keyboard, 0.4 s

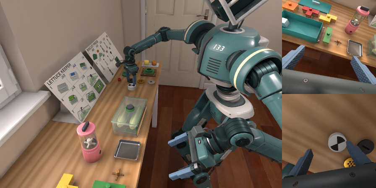R -82 676 1142, 1 100 -2, -54 2 84, 80. L 92 509 374, -77 64 9, 9 -2 100, 110. Base. Camera 761, -1 57 82, 100 2 0

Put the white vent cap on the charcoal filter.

R> a1 f5 w19 e1
